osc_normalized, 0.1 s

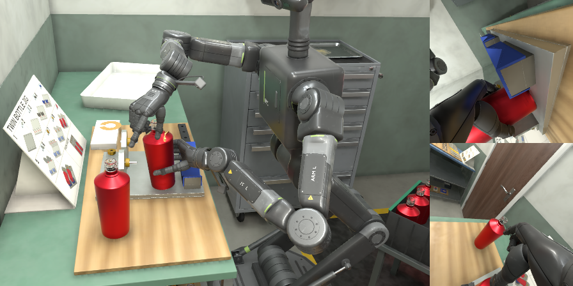R 489 153 226, 15 14 -98, 71 68 20, 66, tips 7 -6 123, 15 106 124, 6 44 74, -10 40 66, -22 39 59. L 451 75 98, 95 -13 -30, 14 99 3, 70, tips 15 -4 125, 20 -90 128, 5 -86 126, -13 -88 122, -27 -100 105. Base. Camera 554 1194 762, -21 -86 -46, -98 21 5

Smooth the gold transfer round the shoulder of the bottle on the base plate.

[0.000, 0.000, 0.000, 0.000, 0.000, 0.000, -0.49, 0.009, -0.010, 0.001, 0.000, 0.000, 0.000, 0.000, 0.000, 0.000, 0.000, 0.000, 0.000, 0.000, 0.000, 0.000, 0.000, 0.000, 0.000, 0.000, 0.000, 0.000, -0.14, 0.000, 0.000, 0.000, 0.000, 0.000, 0.000, 0.000, 0.000, 0.000, -0.001, -0.022, 0.000, 0.000, 0.000, 0.000, 0.000, 0.000, 0.000]
